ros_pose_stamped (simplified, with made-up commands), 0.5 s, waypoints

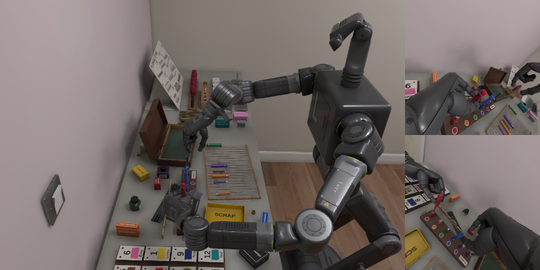R 526 86 249, 0 1 -100, 96 27 0, 11, tips 15 28 124, 15 65 126, 7 44 74, -10 41 66, -21 40 59. L 560 243 179, -24 -91 -34, -97 25 0, 3, tips 14 -35 125, 16 -59 126, 7 -45 63, -10 -43 56, -22 -42 51. Base. Camera 493 1087 980, 0 -83 -56, -100 -2 2
right_pose: {position: {x: 0.5256, y: 0.0858, z: 0.2490}, orientation: {x: -0.602, y: -0.798, z: -0.003, w: 0.002}}
right_gripper: {position: 0.0115}
right_thumb: {thumb_x: 0.0151, thumb_y: 0.0281, thumb_z: 0.1242}
right_index: {index_x: 0.0152, index_y: 0.0653, index_z: 0.1255}
right_middle: {middle_x: 0.0066, middle_y: 0.0438, middle_z: 0.0739}
right_ring: {ring_x: -0.0099, ring_y: 0.0407, ring_z: 0.0657}
right_little: {little_x: -0.0212, little_y: 0.0396, little_z: 0.0594}
left_pose: {position: {x: 0.5600, y: 0.2427, z: 0.1790}, orientation: {x: 0.501, y: -0.648, z: 0.351, w: 0.455}}
left_gripper: {position: 0.0025}
left_thumb: {thumb_x: 0.0142, thumb_y: -0.0346, thumb_z: 0.1246}
left_index: {index_x: 0.0156, index_y: -0.0591, index_z: 0.1255}
left_middle: {middle_x: 0.0065, middle_y: -0.0451, middle_z: 0.0630}
left_ring: {ring_x: -0.0101, ring_y: -0.0426, ring_z: 0.0561}
left_little: {little_x: -0.0217, little_y: -0.0416, little_z: 0.0513}
base: {forward: 0.0000, left: 0.0000, turn_left: 0.000}

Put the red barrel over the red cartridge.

right_pose: {position: {x: 0.5257, y: 0.0858, z: 0.2489}, orientation: {x: -0.602, y: -0.798, z: -0.003, w: 0.002}}
right_thumb: {thumb_x: 0.0149, thumb_y: 0.0280, thumb_z: 0.1242}
right_index: {index_x: 0.0157, index_y: 0.0653, index_z: 0.1255}
right_middle: {middle_x: 0.0065, middle_y: 0.0436, middle_z: 0.0732}
right_ring: {ring_x: -0.0099, ring_y: 0.0408, ring_z: 0.0649}
right_little: {little_x: -0.0209, little_y: 0.0396, little_z: 0.0594}
left_pose: {position: {x: 0.5601, y: 0.2445, z: 0.1643}, orientation: {x: 0.508, y: -0.644, z: 0.340, w: 0.460}}
left_gripper: {position: 0.0000}
left_thumb: {thumb_x: 0.0153, thumb_y: -0.0461, thumb_z: 0.1210}
left_index: {index_x: 0.0167, index_y: -0.0485, index_z: 0.1219}
left_middle: {middle_x: 0.0064, middle_y: -0.0453, middle_z: 0.0637}
left_ring: {ring_x: -0.0102, ring_y: -0.0420, ring_z: 0.0566}
left_little: {little_x: -0.0213, little_y: -0.0416, little_z: 0.0514}
base: {forward: 0.0000, left: 0.0001, turn_left: 0.000}
